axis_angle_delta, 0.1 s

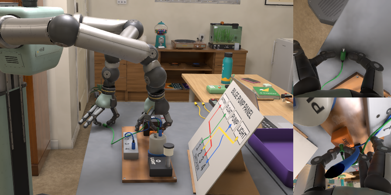R 661 -113 74, -1 35 -94, -100 5 3, 5, tips 0 -13 143, 23 78 145, 0 9 145, -23 78 145. L 384 9 7, -11 -8 -99, 60 79 -13, 26, tips 0 23 129, 23 -103 129, 0 -21 131, -23 -102 129. Base. Camera 953 -1317 551, -26 92 -28, 96 28 3

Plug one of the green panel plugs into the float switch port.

right position: 0.0 0.0 -0.1; gripper: 0.0; thumb: 0.0 2.9 -1.8; index: 0.0 0.0 0.0; middle: 0.0 -4.2 -3.2; ring: 0.0 0.0 0.0
left position: 0.0 0.0 -0.5; rotation: -0.25 -0.97 0.03 0.2; thumb: 0.0 0.0 0.0; index: 0.0 0.0 0.0; middle: 0.0 0.0 0.0; ring: 0.0 0.0 0.0
base: 0.0 0.0 0.0
